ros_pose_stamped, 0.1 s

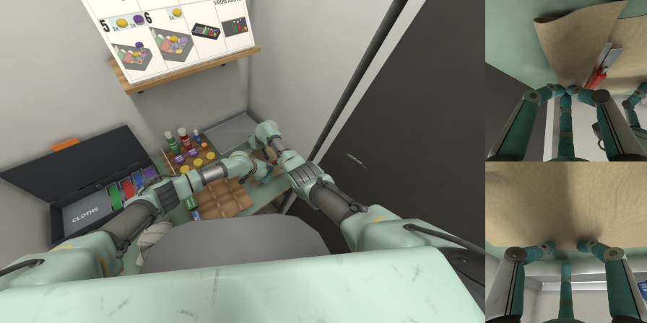R 679 -113 821, 39 15 -91, 10 97 21, 39, tips 0 -27 146, 24 14 147, -24 14 146. L 501 -165 837, 24 -60 -77, 67 67 -32, 3, tips 0 10 147, 8 -5 146, -9 -5 147. Base. Head -5 55. Camera 97 -7 1532, 57 -5 -82, -9 -100 0
right_pose: {position: {x: 0.6791, y: -0.1135, z: 0.8207}, orientation: {x: 0.069, y: 0.974, z: 0.092, w: 0.196}}
right_gripper: {position: 0.0390}
right_thumb: {thumb_x: 0.0000, thumb_y: -0.0271, thumb_z: 0.1464}
right_index: {index_x: 0.0238, index_y: 0.0140, index_z: 0.1465}
right_middle: {middle_x: -0.0241, middle_y: 0.0138, middle_z: 0.1464}
left_pose: {position: {x: 0.5014, y: -0.1649, z: 0.8371}, orientation: {x: 0.309, y: 0.887, z: -0.259, w: 0.225}}
left_gripper: {position: 0.0032}
left_thumb: {thumb_x: 0.0000, thumb_y: 0.0096, thumb_z: 0.1466}
left_index: {index_x: 0.0077, index_y: -0.0054, index_z: 0.1461}
left_middle: {middle_x: -0.0086, middle_y: -0.0047, middle_z: 0.1466}
base: {forward: 0.0000, left: 0.0000, turn_left: 0.000}
head: {pan: -0.087, tilt: 0.959}

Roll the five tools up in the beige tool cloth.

right_pose: {position: {x: 0.6778, y: -0.1134, z: 0.8177}, orientation: {x: 0.070, y: 0.974, z: 0.094, w: 0.195}}
right_gripper: {position: 0.0344}
right_thumb: {thumb_x: 0.0000, thumb_y: -0.0242, thumb_z: 0.1459}
right_index: {index_x: 0.0203, index_y: 0.0120, index_z: 0.1455}
right_middle: {middle_x: -0.0206, middle_y: 0.0118, middle_z: 0.1454}
left_pose: {position: {x: 0.5011, y: -0.1650, z: 0.8350}, orientation: {x: 0.309, y: 0.888, z: -0.259, w: 0.223}}
left_gripper: {position: 0.0040}
left_thumb: {thumb_x: 0.0000, thumb_y: 0.0100, thumb_z: 0.1469}
left_index: {index_x: 0.0093, index_y: -0.0047, index_z: 0.1468}
left_middle: {middle_x: -0.0088, middle_y: -0.0050, middle_z: 0.1468}
base: {forward: -0.0001, left: 0.0001, turn_left: 0.000}
